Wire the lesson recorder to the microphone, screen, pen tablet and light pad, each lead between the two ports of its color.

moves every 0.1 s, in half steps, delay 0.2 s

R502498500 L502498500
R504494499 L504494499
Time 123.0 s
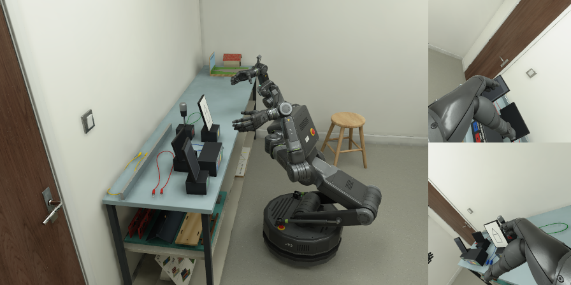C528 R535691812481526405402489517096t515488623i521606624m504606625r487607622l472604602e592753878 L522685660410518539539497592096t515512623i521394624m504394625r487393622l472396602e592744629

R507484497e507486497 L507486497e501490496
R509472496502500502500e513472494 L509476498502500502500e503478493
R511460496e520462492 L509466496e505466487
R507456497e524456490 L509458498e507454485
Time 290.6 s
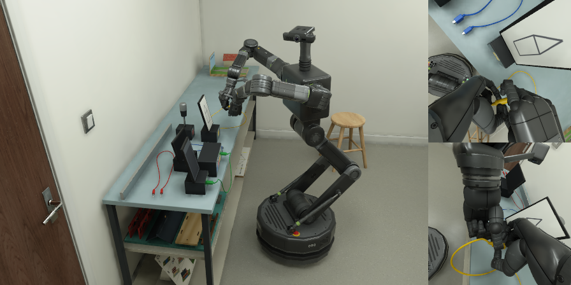C528 R514721774514599506431515430010t518529607i518565607m506543574r490540565l479539558e553651858 L517720775499528596524407527001t517465606i520444608m507455562r489457555l478458550e550648670

hold
R500486498t500498500i500502500
R499472496
R495452495
R494444501500502500500
R493472535496512499500
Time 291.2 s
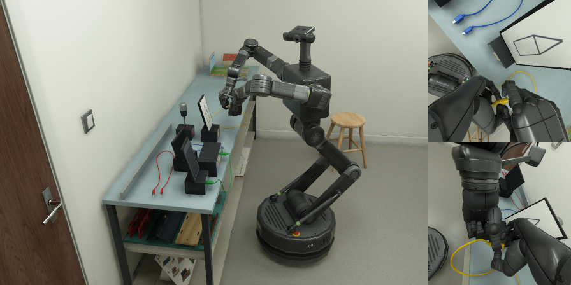C528 R514719773514599506430515430012t517527607i518566607m506543574r490540566l478539559e554650858 L517720774499528596524407527001t517465606i520444608m507455562r489457555l478458550e550648670

R494510574492522500500
R495530597489528502500
R497530599489530502500
R500526596489530502500
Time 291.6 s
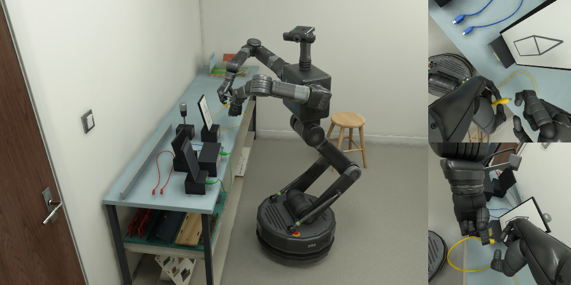C528 R512714780515599502425513435013t518527607i518566607m506543574r490540566l479539559e560653864 L517720774499528596524407527001t517465606i520444608m507455562r489457555l478458550e550648670

R502524594489530502500
R504524595491530502500
R504526596491530502500e591598516
R504526596489530502500e587584505
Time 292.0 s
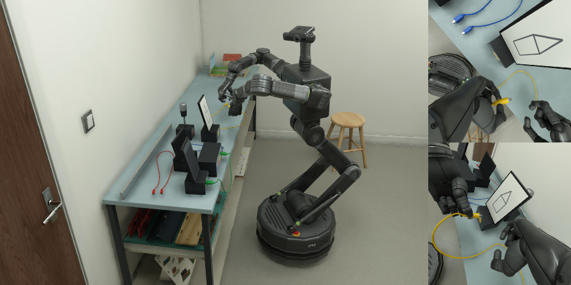C528 R511721803512599490412506454013t518527607i518566607m506543574r490540566l479539559e583678876 L517720775499528596524407527001t517465606i520444608m507455562r489457555l478458550e550648670

R506526597489530502500
R506526595489530502500
R506528595489530502500
R504528593489530502500
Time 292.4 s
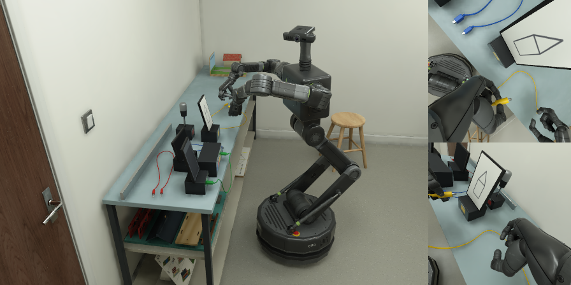C528 R511726820508598481404502471013t518527607i518566607m506543574r490540566l479539559e596691877 L518720775499528596524407527001t517465606i520444608m507455562r489457555l478458550e550648670

R504530593491532502500e554538484
R505528591491532502500
R505528591489532502500
R503530590489532504500
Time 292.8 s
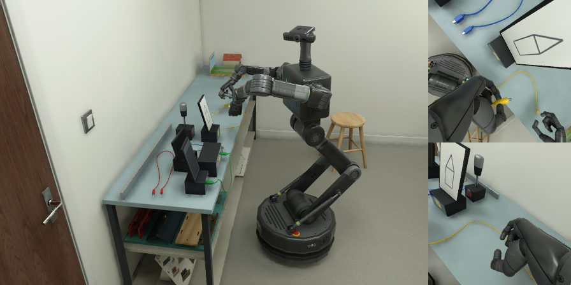C528 R512733842500596471400499495013t518527607i518566607m506543574r490540566l479539559e612704873 L518720775499528596524407527001t517465606i520444608m507455562r489457555l478458550e550649670

R505532591489532504500
R505530589491532504500
R506530587491532502500e516514489
R506530587491532502500e512512490
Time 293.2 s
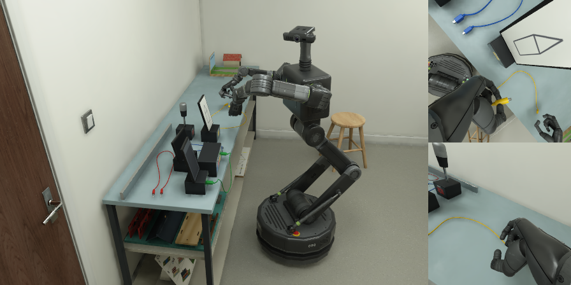C528 R512738858492593465401498515013t518527607i518566607m506543574r490540566l479539559e617709870 L518720775499528596524407527001t517465606i520444608m507455562r489457555l478458550e550648670

R507532589489532502500e506514491
R508532587491532504500e504516491
R511534588491534504500
R513534588491532504500
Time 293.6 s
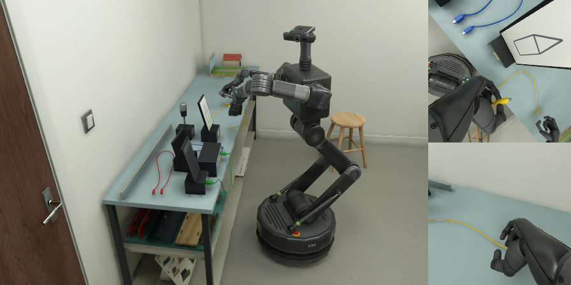C528 R513746879481590460408498540013t518527607i518566607m506543574r490540566l479539559e620713867 L518720775499528596524407527001t517465606i520444608m507455562r489457555l478458550e550648670

R514534584491530502500
R513528568494524501500
R511520547496518501500
R506508524498510502500
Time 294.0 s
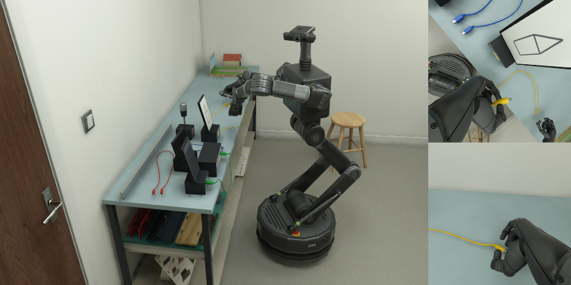C528 R515752895471587459418499557013t518527607i518566607m506543574r490540566l479539559e619715866 L518720775499528596524407527001t517465606i520444608m507455562r489457555l478458550e550648670

hold
hold
hold
hold
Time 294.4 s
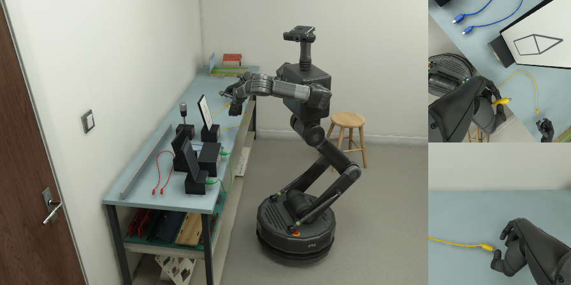C528 R516755902467585460423500564013t518527607i518566607m506543574r490540566l479539559e618716866 L518720775499528596524407527001t517465606i520444608m507455562r489457555l478458550e550648670

R495510493502502500500
R490524488
R487530485500504500500
R487530485
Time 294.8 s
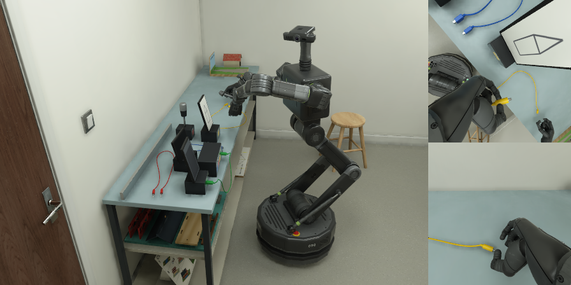C528 R516756901467586460423500564013t518527607i518566607m506543574r490540566l479539559e618717865 L518720775499528596524407527001t517465606i520444608m507455562r489457555l478458550e550648670

R487528485500504498500
R489526486
R490520488500500500500
R494518489
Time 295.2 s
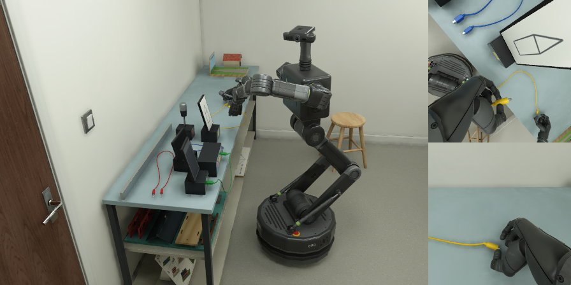C528 R513763898466586461425500566013t518527607i518566607m506543574r490540566l479539559e616720864 L518720775499528596524407527001t517465606i520444608m507455562r489457555l478458550e550648670

R495512493
R497508495
R497502495
hold
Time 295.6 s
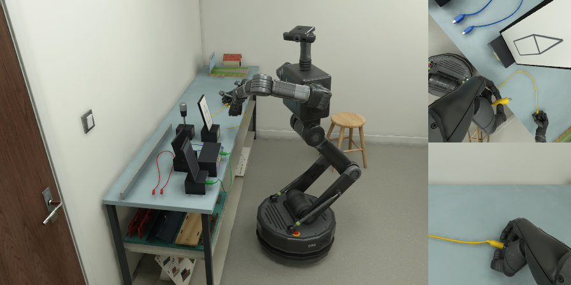C528 R512767897466586461425500566013t518527607i518566607m506543574r490540566l479539559e616721863 L518720775499528596524407527001t517465606i520444608m507455562r489457555l478458550e550648670

Rt499500500
hold
R500500498
Rt500505501i500496501
hold
R500502498t500504500i500495500
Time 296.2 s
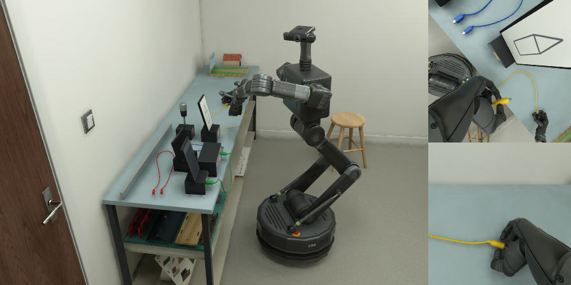C528 R511767897466586461425500566012t518527606i518566607m506543574r490540566l479539559e615721863 L518720775499528596524407527001t517465606i520444608m507455562r489457555l478458550e550648670

Rt500502500i501495500
Ri501495500
Rt499502500i500495500
R501500496t499503500i500495500
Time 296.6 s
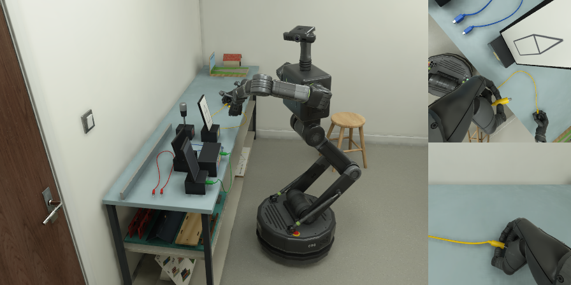C528 R511767897466586461425500566004t518532606i519560608m506543574r490540566l479539559e615721863 L518720775499528596524407527001t517465606i520444608m507455562r489457555l478458550e550648670

Rt499499500i500499500
Rt500501499i501498499m500500499r500500499l500500499
Rt500503497i501497497m500500497r500500497l501500497
Rt500504498
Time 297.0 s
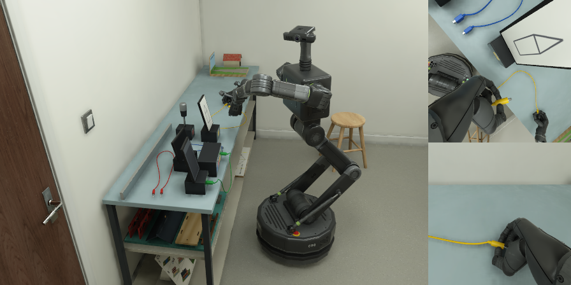C528 R511767897466586461425500566003t518533606i518557608m506543574r490540566l478539559e615721863 L518720775499528596524407527001t517465606i520444608m507455562r489457555l478458550e550648670

R500500498t500504498i500496498m500500497r500500497l501501497
Rt500502500i500497500m500500497r500500497l501500498
Rt500501500m500500497l500500498
Rm500500497r500501497l500501498
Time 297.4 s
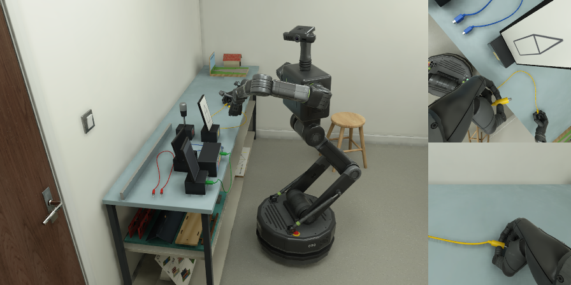C528 R511767896466586461425500566001t518534606i519557607m507543570r490540562l479540556e615721863 L518720775499528596524407527001t517465606i520444608m507455562r489457555l478458550e550648670

R500498498t500505498i501495498
R500496498t501512494i502488494m500501499
R500490498t502520488i504481487m500501499r499501499
R507478505t502519489i504483488m500501498r499501498l500501498
R512468512t502516492i503486492m500500497r500501497
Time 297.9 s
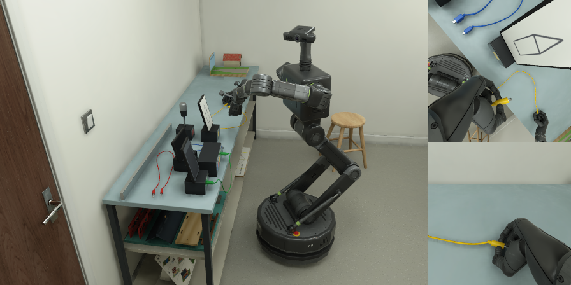C528 R511767897466586461425500566001t518534606i519556607m507544567r491541559l479541554e615721863 L518720775499528596524407527001t517465606i520444608m507455562r489457555l478458550e550648670

R511476508t501512494i502489494m500500497
R504488503r500501498l500501499
Rm500501498
R498496498
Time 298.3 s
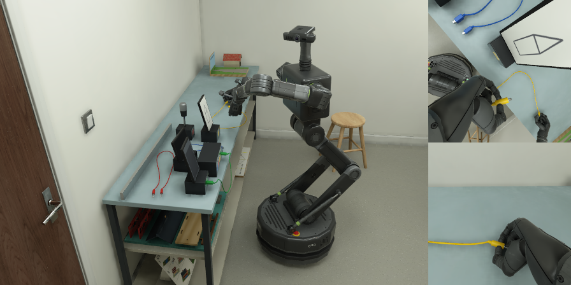C528 R513763898466586461425500566001t518535606i519556608m507544564r490542557l479541552e617720864 L518720775499528596524407527001t517465606i520444608m507455562r489457555l478458550e550648670

hold
hold
R504474503
R507452503
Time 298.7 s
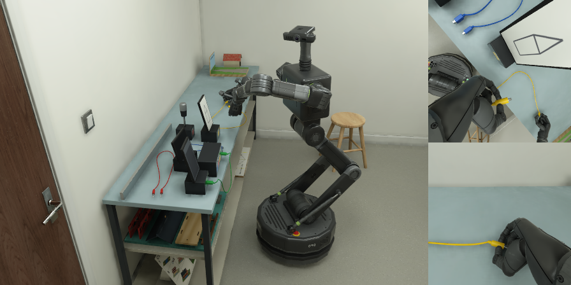C528 R513762898466586461425500566001t518535606i519556608m507545562r490543556l478542551e617719864 L518720775499528596524407527001t517465606i520444608m507455562r489457555l478458550e550648670

R507444487501490506500
R506454467498478510500
R504456456497472514500
R505454452497472514500
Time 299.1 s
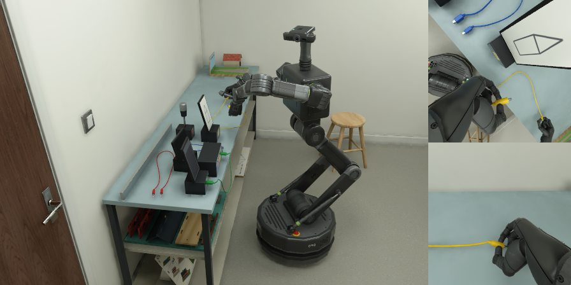C528 R514753896466584458420498560001t518535606i519556608m507545562r490543556l478542551e619718864 L518720775499528596524407527001t517465606i520444608m507455562r489457555l478458550e550648670

R506454446497472514500
R507452442497472514500
R508452436497472514500t502514492i503486491
R509452432497472514500t502513493i503487492
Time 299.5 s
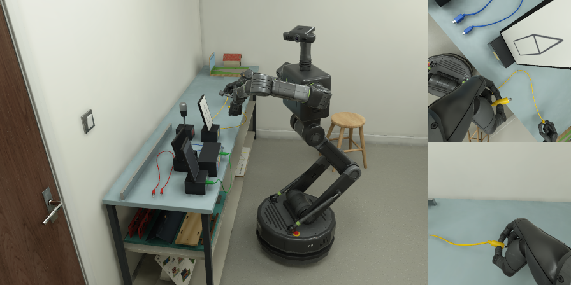C528 R516744885467580450411490544001t518535606i519556608m507545562r490543556l478542551e621720863 L518720775499528596524407527001t517465606i520444608m507455562r489457555l478458550e550648670

R510454427497472514500e512508490
R511458421497474514500t502516491i503485490e512510488
R515462413497472514500t502518490i504483489e513514486
R516466409495472513500t502520488i504481487e512518482
